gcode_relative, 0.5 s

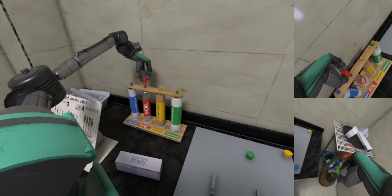R 394 -300 1131, 0 0 -100, 99 -14 0, 11, tips 14 28 124, 15 65 125, 7 44 74, -10 41 66, -22 39 60. L 491 607 1091, 0 0 -100, -100 -3 0, 19, tips 16 -30 125, 24 -63 125, 6 -64 125, -10 -42 56, -22 -42 51. Base. Head 51 28. Camera 95 71 1365, 52 69 -51, 77 -63 -6

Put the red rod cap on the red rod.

T1 G91 G1 X0.0 Y0.0 Z0.0 A0.0 B0.0 C0.0 S11.5
T2 G91 G1 X0.5 Y-2.4 Z-4.3 A0.0 B0.0 C0.0 S3.7
